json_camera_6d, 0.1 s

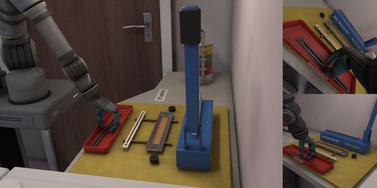R -112 107 959, -8 90 42, 97 18 -19, 21, tips 13 23 104, 18 57 105, 3 56 105. Base. Camera 491, -7 -92 -39
{"arm": {"position": [-0.112, 0.107, 0.959], "rotation": [0.242, -0.394, 0.887, 0.967, 0.178, -0.185], "gripper": 0.021, "thumb": [0.013, 0.023, 0.104], "index": [0.018, 0.057, 0.105], "middle": [0.003, 0.056, 0.105]}, "base": [0.000, 0.000, 0.000]}

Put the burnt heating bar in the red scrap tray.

{"arm": {"position": [-0.112, 0.107, 0.959], "rotation": [0.242, -0.394, 0.887, 0.966, 0.178, -0.185], "gripper": 0.013, "thumb": [0.014, 0.029, 0.103], "index": [0.018, 0.054, 0.104], "middle": [0.003, 0.053, 0.104]}, "base": [0.000, 0.000, 0.000]}
